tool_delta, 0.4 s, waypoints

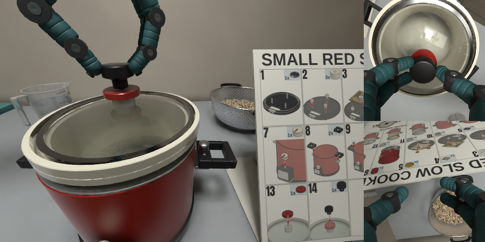R 350 -29 263, 0 100 0, -100 0 4, 40, tips 0 -29 146, 12 28 147, -12 28 146. L -77 17 173, 0 100 0, -89 0 -46, 26, tips 0 22 145, 12 -21 146, -12 -22 146. Base. Head -4 29. Camera 273, 0 48 88, 100 0 0

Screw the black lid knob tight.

R500500501t500500499i500500500m500500500 L500500500500501505509t500504500i500496500m500496500 B500500500
